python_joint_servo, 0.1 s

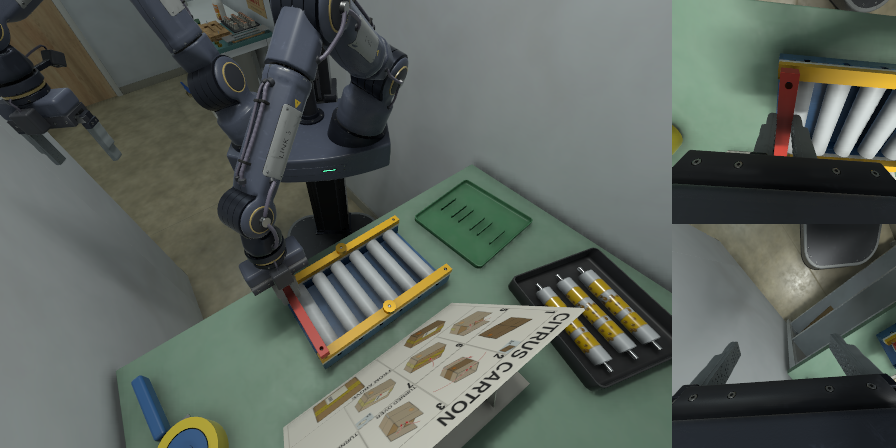R joints 15 -2 -4 101 -20 75 -15, 342 -392 1129, 0 0 -100, 0 100 0, 110. L joints -37 63 -17 78 -16 46 72, 540 -14 900, 15 10 -98, -55 84 0, 17. Torso joints 564. Base. Camera 810 135 1454, -63 -8 -78, -1 100 -9
right.servo_j([0.267, -0.036, -0.062, 1.764, -0.344, 1.313, -0.258])
right.gripper.move(0.110)
left.servo_j([-0.648, 1.093, -0.300, 1.368, -0.280, 0.801, 1.258])
left.gripper.move(0.017)
torso.move(0.564)
base.move(0.000, 0.000, 0.000)

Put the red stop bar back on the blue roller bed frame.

right.servo_j([0.267, -0.037, -0.063, 1.765, -0.344, 1.312, -0.258])
left.servo_j([-0.647, 1.097, -0.300, 1.368, -0.281, 0.796, 1.258])
left.gripper.move(0.000)
